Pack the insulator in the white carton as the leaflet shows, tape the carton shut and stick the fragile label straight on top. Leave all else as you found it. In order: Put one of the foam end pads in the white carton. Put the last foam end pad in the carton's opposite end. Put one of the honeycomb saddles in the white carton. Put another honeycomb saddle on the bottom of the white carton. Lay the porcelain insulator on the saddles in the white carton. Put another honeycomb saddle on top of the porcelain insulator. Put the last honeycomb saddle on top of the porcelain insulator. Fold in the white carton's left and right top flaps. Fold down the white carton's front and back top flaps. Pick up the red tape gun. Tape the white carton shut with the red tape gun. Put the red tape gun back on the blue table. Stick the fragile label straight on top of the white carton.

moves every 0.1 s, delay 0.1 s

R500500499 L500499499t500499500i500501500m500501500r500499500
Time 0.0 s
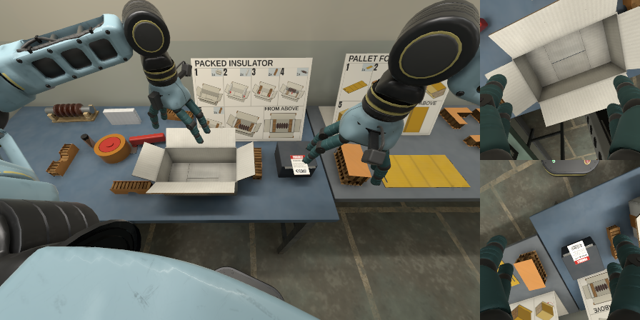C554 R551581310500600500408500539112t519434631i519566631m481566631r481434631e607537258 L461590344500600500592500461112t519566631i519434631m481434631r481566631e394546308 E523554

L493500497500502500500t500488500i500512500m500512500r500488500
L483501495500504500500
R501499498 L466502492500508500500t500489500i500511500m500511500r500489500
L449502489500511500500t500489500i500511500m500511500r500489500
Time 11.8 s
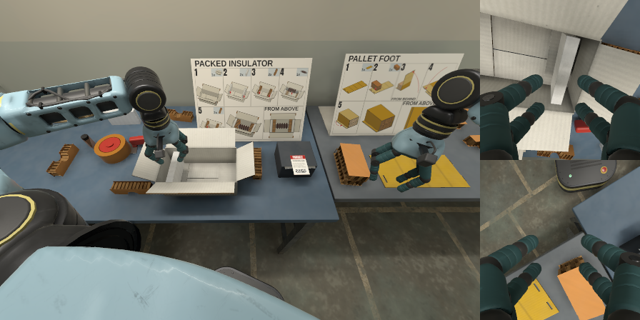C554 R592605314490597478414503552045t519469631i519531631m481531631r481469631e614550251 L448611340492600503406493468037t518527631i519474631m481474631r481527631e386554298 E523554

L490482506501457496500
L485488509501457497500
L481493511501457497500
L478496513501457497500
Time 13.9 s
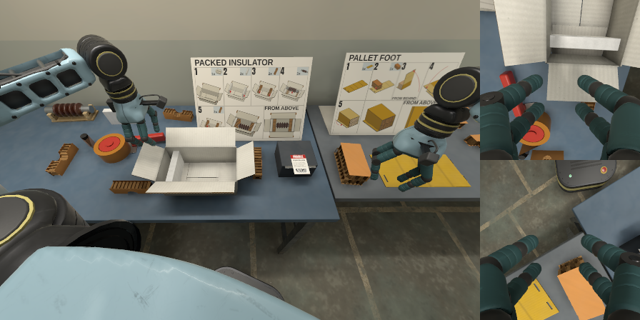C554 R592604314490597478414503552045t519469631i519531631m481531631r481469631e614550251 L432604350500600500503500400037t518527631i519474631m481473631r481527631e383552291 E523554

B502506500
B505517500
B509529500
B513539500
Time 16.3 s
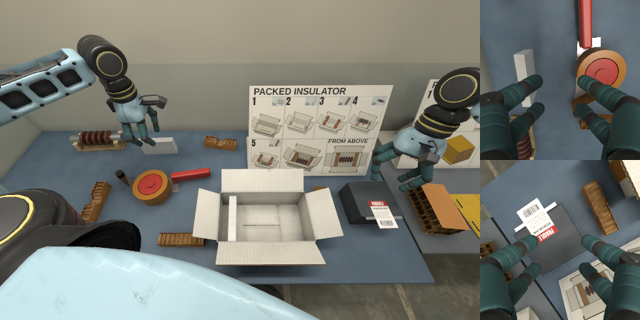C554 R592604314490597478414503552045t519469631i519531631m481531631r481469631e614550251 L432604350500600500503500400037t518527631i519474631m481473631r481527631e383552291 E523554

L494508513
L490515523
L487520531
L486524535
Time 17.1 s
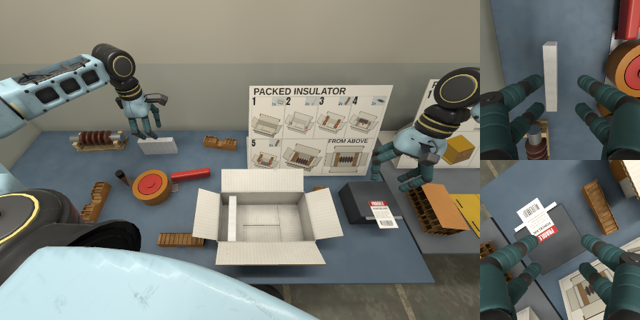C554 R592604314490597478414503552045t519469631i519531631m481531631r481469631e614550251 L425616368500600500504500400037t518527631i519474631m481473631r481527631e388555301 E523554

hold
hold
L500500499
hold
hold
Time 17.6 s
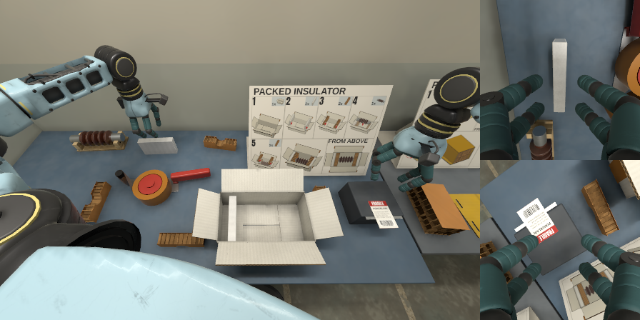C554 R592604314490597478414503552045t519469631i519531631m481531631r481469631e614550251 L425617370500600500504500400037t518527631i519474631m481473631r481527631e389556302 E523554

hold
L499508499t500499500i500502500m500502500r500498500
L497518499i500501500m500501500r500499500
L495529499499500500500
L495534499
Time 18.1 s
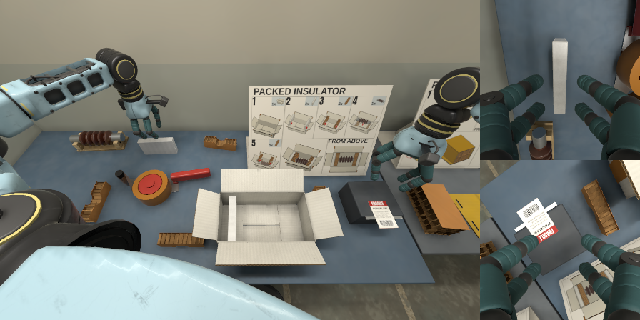C554 R592604314490597478414503552045t519469631i519531631m481531631r481469631e614550251 L424620370500600500504500400035t518526631i519474631m481474631r481526631e389556302 E523554

L496532499
L498525499t500494500i500506500m500507500r500494500
L499515499t500497499i500502499m500503499r500498499
Lt500495499i500508498m500508498r500493498
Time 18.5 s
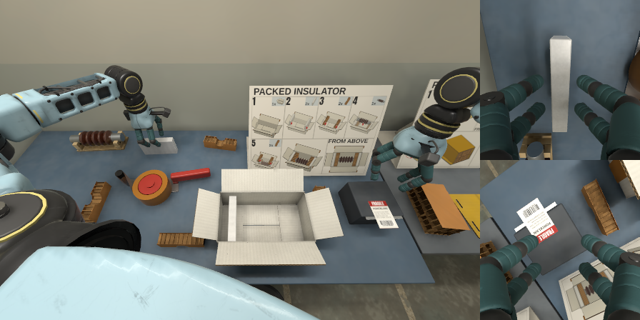C554 R592604314490597478414503552045t519469631i519531631m481531631r481469631e614550251 L423631370500600499504499400030t518523631i519476631m481477631r481524631e390558303 E523554

Lt500495500i500505500m500506500r500495500
Lt500496500m500504500
Lt500496501i500503501m500503501
Lt500496500i500504500m500504500r500496500
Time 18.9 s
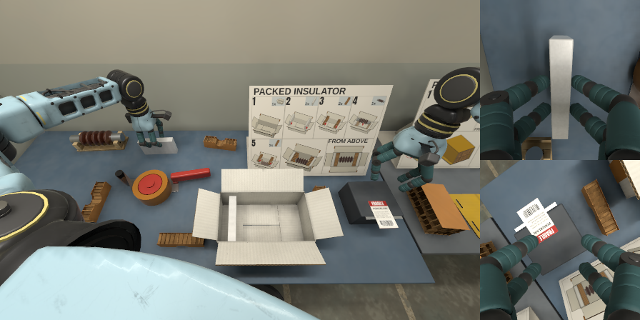C554 R592604314490597478414503552045t519469631i519531631m481531631r481469631e614550251 L423632370500600499504499400020t518518631i519482631m481482631r481519631e390558303 E523554

Lt500498500i500502500m500501500r500498500
Lt500496498i500506498m500506498r500494498
Lt500495499i500508498m500508498r500492498
L500498498
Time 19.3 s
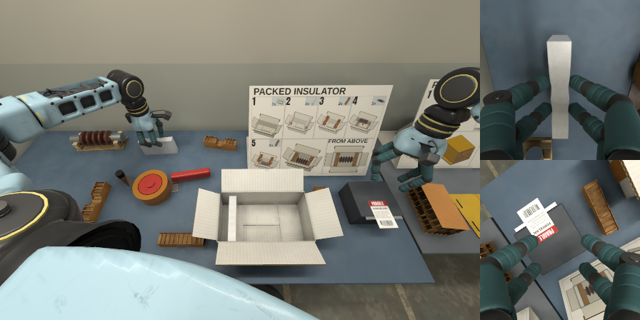C554 R592604314490597478414503552045t519469631i519531631m481531631r481469631e614550251 L423632370500600499504499400017t518516631i519483631m481484631r481517631e390558303 E523554

L500489498t500496499m500507498
L501479498500501500500
L507469495501504500500t500495498i500508497m500508497
L515462489501508500500
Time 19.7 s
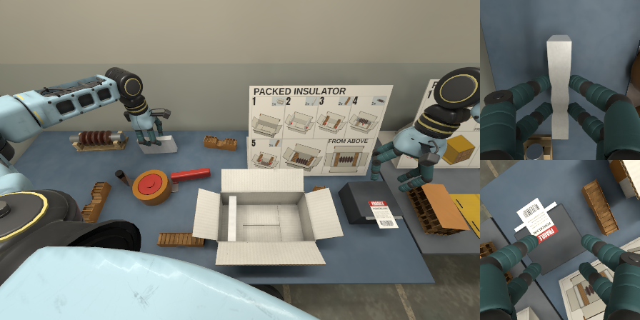C554 R592604314490597478414503552045t519469631i519531631m481531631r481469631e614550251 L423628370500600500503500400016t518516631i519483631m481484631r481517631e389557302 E523554

L526455482502514500500
L535449476502519499500r500492498
L541446473502522499500
L544445470502524499500
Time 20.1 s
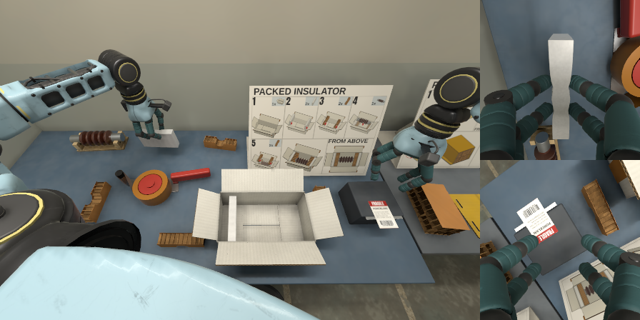C554 R592604314490597478414503552045t519469631i519531631m481531631r481469631e614550251 L432613364501600502487502401016t518516631i519484631m481484631r481517631e388554299 E523554

L548449468502525500500
L552455465502526500500
L557466462502526500500
L560476460502526500500e517499525
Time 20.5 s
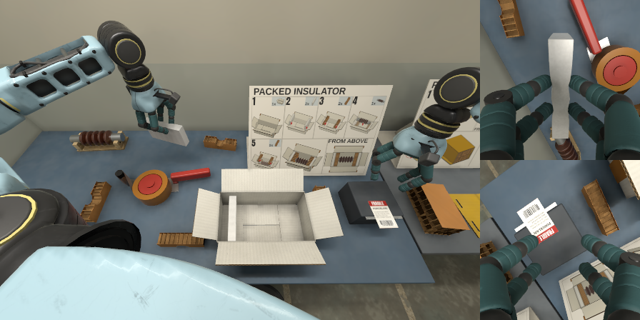C554 R592604314490597478414503552045t519469631i519531631m481531631r481469631e614550251 L447597354502600505460505409016t518516631i519484631m481484631r481517631e389554302 E523554

L563486458502526500500e522500529
L564493457502525501500e527501534
L565497456502525501500e535503537
L565499456502525500500e543502539
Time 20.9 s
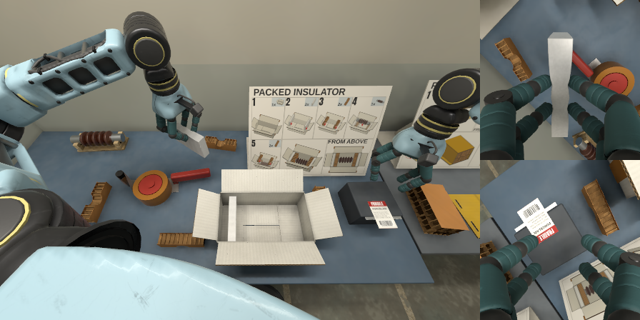C554 R592604314490597478414503552045t519469631i519531631m481531631r481469631e614550251 L468592340502600507435507424016t518516631i519484631m481484631r481517631e398554312 E523554

L566499456502525500500
L566500456503525500500
L566500456503524500500
L565500456503524500500
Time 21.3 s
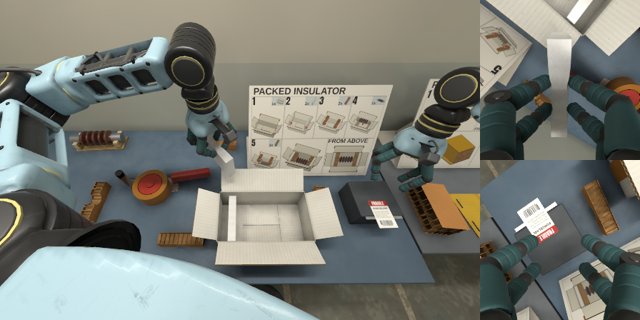C554 R592604314490597478414503552045t519469631i519531631m481531631r481469631e614550251 L489592326503599510417508445016t518516631i519484631m481484631r481517631e416554325 E523554

L565500456502524500500
Re499499501 L565500456502525500500e576489518
L566500455503525500500e577481510
L564501456503525500500e577482502
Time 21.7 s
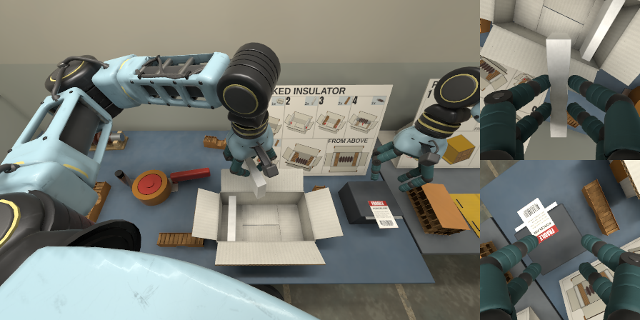C554 R592604314490597478414503552045t519469631i519531631m481531631r481469631e614550251 L510592312505599512405509470016t518516631i519484631m481484631r481517631e440552332 E523554

L559508459503523500500e569490497
L552516464502521500500
L536523474501515500500
L520525485501510499500
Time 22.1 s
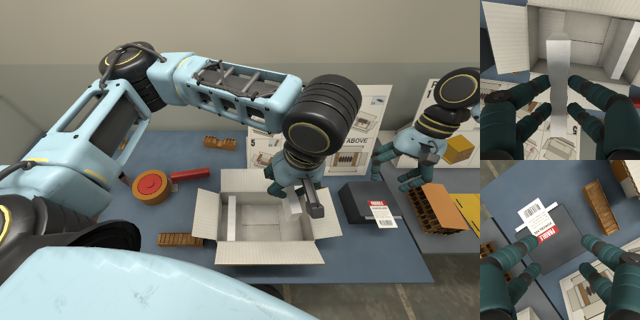C554 R592604314490597478414503552045t519469631i519531631m481531631r481469631e614550251 L529595300507599514400508496016t518516631i519484631m481484631r481517631e461550330 E523554

L508519493
hold
hold
hold
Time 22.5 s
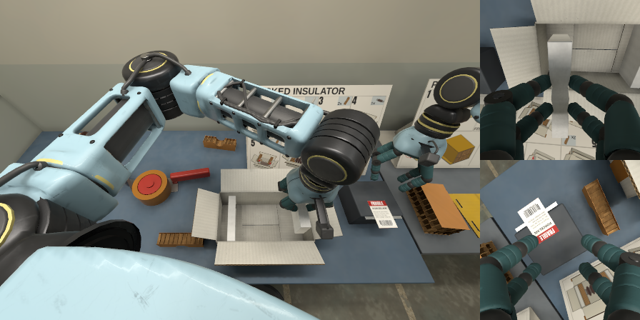C554 R592604314490597478414503552045t519469631i519531631m481531631r481469631e614550251 L533601297509599514400508502016t518516631i519484631m481484631r481517631e463552330 E523554

hold
L499500499
hold
L498500499
L497500499
hold
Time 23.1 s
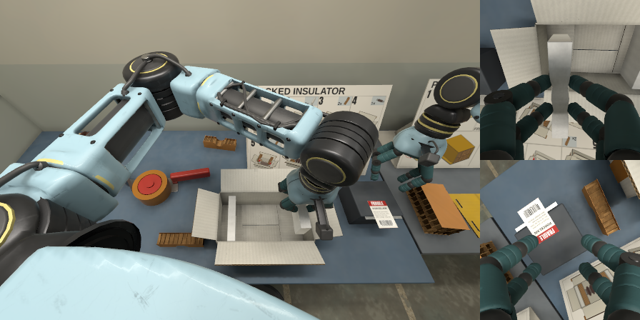C554 R592604314490597478414503552045t519469631i519531631m481531631r481469631e614550251 L533601297509599514400509502016t518516631i519484631m481484631r481517631e463552330 E523554

hold
L498500499
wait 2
L500507498502500500500
L502515497504500500500
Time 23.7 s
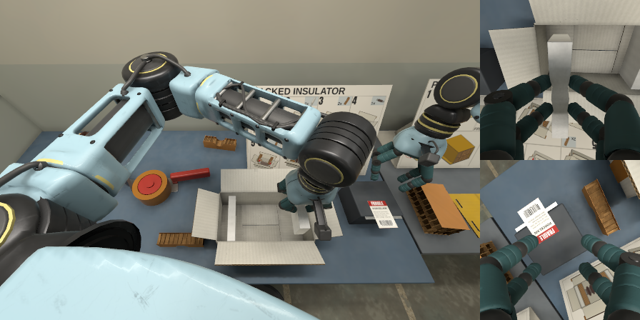C554 R592604314490597478414503552045t519469631i519531631m481531631r481469631e614550251 L532601297509599514400509502016t518516631i519484631m481484631r481517631e463552330 E523554

L503521496505501500500
L504522496505501499500
L502518497501501499500
L501514497495500499500
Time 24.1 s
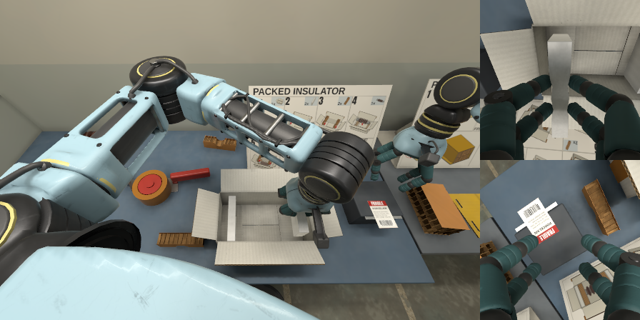C554 R592604314490597478414503552045t519469631i519531631m481531631r481469631e614550251 L533607296509598518400508503016t518516631i519484631m481484631r481517631e465554329 E523554

L499515501490500499500
L499520505488500500500
L500527506490500500500
L500533504
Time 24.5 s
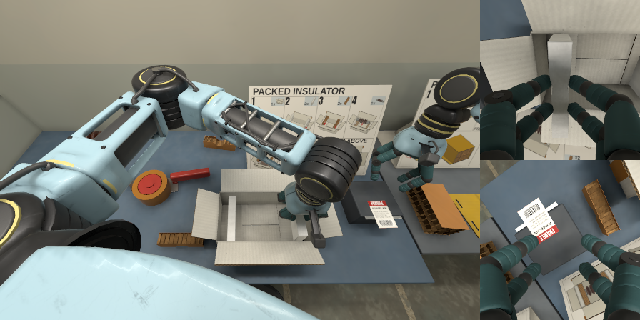C554 R592604314490597478414503552045t519469631i519531631m481531631r481469631e614550251 L534613296509599510400509502016t518516631i519484631m481484631r481517631e463558330 E523554

L501537501
L501537500
L501531499
L501524500m500507498
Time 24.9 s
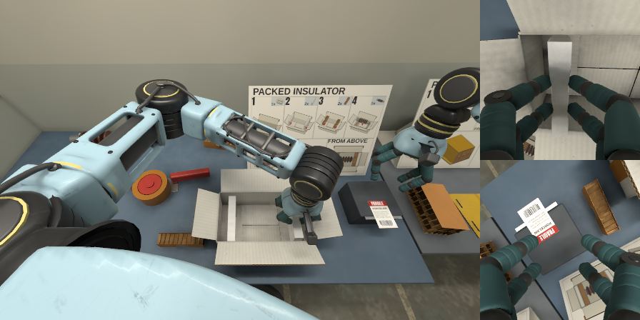C554 R592604314490597478414503552045t519469631i519531631m481531631r481469631e614550251 L535626297509599505400509502016t518516631i519484631m481484631r481517631e462566329 E523554

L500514499t500498499i500504498m500504498r500496498
Lt500503500i500498500m500497500r500502499
Lt500507500i500493500m500493500r500506500
L499501499t500507500i500493500m500493500r500506500
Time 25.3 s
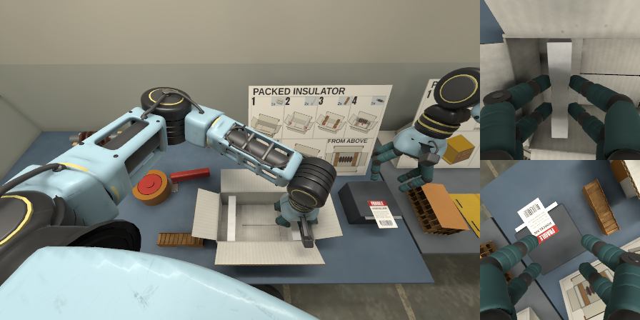C554 R592604314490597478414503552045t519469631i519531631m481531631r481469631e614550251 L535630297509599505400509502019t518518631i519482631m481482631r481518631e462568329 E523554

Li500494500r500505500
Lt500502500i500495500
Lm500499500
L499497499
